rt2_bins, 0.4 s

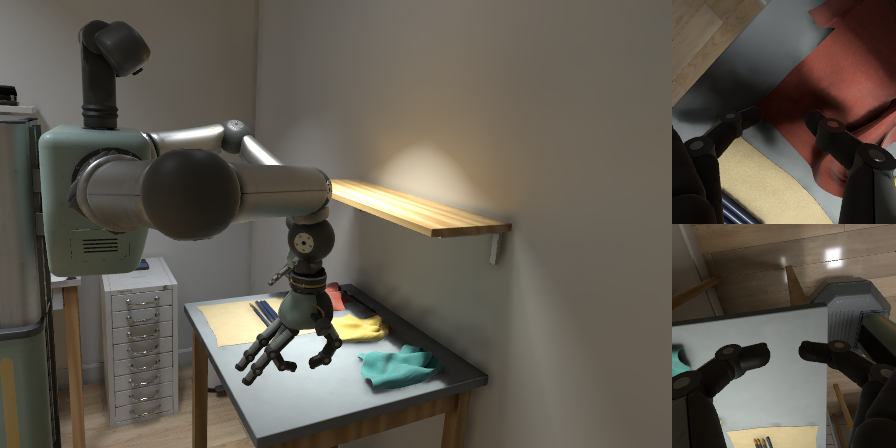R 359 -393 130, -1 -1 -100, -100 0 1, 22, tips 0 -20 129, 23 102 129, 0 19 130, -23 102 129. L 595 197 41, 21 22 -95, 72 -70 0, 36, tips 0 28 145, 23 -101 130, 0 -26 147, -23 -102 129. Base. Camera 72 -1086 560, 42 88 -22, 91 -42 7

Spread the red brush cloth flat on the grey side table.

0 128 128 128 128 128 128 210 128 128 128 128 128 128 128 128 128 128 128 128 129 128 120 126 128 126 183 128 128 128 128 128 128 128 128 128 128 128 128 128 128 128
